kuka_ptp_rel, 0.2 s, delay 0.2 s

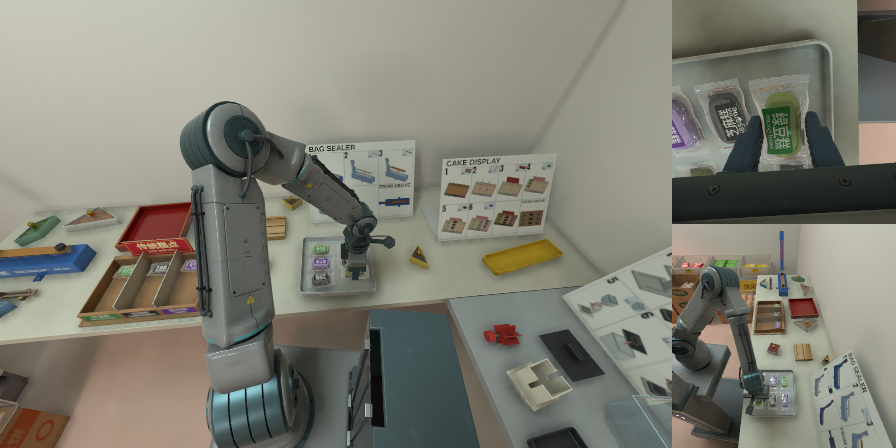R joints 72 38 -50 125 48 39 20, -98 -372 65, 0 1 -100, -8 100 1, 37. Torso joints 530. Base. Head -86 46. Camera -71 70 723, 5 -70 -72, -100 -7 0

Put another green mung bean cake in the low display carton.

PTP_REL {A1 -9.46, A2 -5.50, A3 -3.93, A4 1.24, A5 -6.92, A6 1.65, A7 1.32}
GRIP(35.9)
